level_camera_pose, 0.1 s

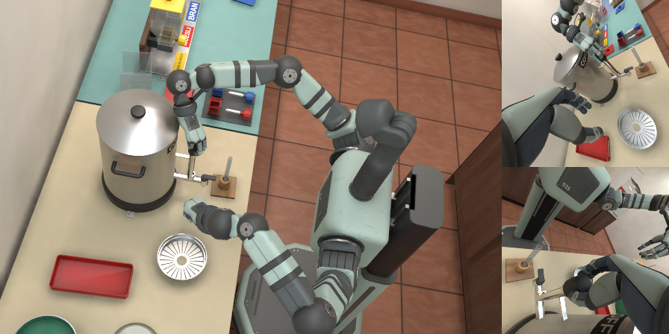R 50 1351 896, -1 100 -1, 50 0 -86, 27, tips 13 19 105, 21 58 106, 5 59 105, -8 36 47. L 67 1271 618, 0 100 0, 55 1 -84, 36, tips 13 -15 105, 20 -63 105, 5 -64 105, -9 -34 56. Base. Camera 1612, 13 84 52, 99 -15 0
R512838474499600499550500414027t500500500i500500500m500500500r500500500 L517818405500600500555501416036t500500500i500500500m500500500r500500500 B500500500

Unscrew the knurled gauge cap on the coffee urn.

R512838474500600499550500414012t499512497i499492498m500494498r500500501 Lr500500499
